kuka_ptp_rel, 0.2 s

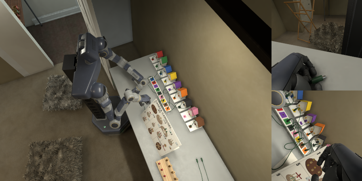R joints 53 31 -57 131 24 -102 -13, 421 -216 262, 17 -30 -94, 86 51 0, 11, tips 18 28 106, 17 66 108, 6 43 74, -10 40 66, -21 39 60. L joints 11 32 -65 61 71 -94 -72, 279 5 -4, -40 24 -88, 52 85 0, 11, tips 18 -29 106, 18 -66 108, 6 -44 74, -10 -40 66, -22 -39 60. Torso joints 617. Base. Camera 348 -755 1607, 0 45 -89, 100 -6 -3

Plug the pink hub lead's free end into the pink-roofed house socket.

R: GRIP(10.9)
L: GRIP(4.8)
L: SET_thumb({thumb_x 0.1, thumb_y -2.0, thumb_z -0.1})
L: SET_index({index_x 0.6, index_y 2.4, index_z -0.2})
